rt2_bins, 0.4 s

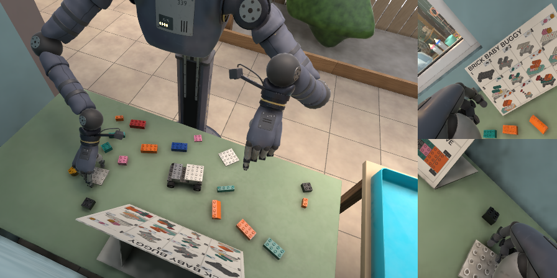R 507 -172 14, 0 0 -100, 100 7 0, 48, tips 15 3 124, 15 90 125, 6 44 74, -10 40 66, -22 40 60. L 444 329 334, 0 0 -100, -100 0 0, 48, tips 15 -4 124, 15 -90 125, 6 -44 74, -10 -40 66, -21 -39 59. Base. Camera 831 290 883, -58 -11 -81, -29 96 8

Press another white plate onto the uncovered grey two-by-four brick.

0 128 128 126 128 128 128 140 128 131 124 128 125 122 128 128 128 128 128 128 128 128 128 128 128 128 128 128 128 127 128 128 128 128 128 128 128 128 128 128 128 128 128 128 128 128 128 128
